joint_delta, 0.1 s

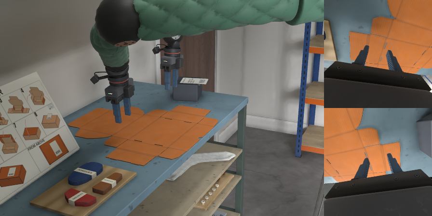R joints 80 22 -101 79 88 -69 44, 863 -3 115, -2 10 -99, 24 -97 -10, 52. L joints 86 55 -110 98 87 -61 57, 774 352 115, 2 -10 -99, 24 -96 11, 51. Torso joints 861. Base. Camera -385 1430 724, 63 -69 -35, -75 -67 -2

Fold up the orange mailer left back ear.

R481479501459495509482500 L477487503464502515478500 B500500500
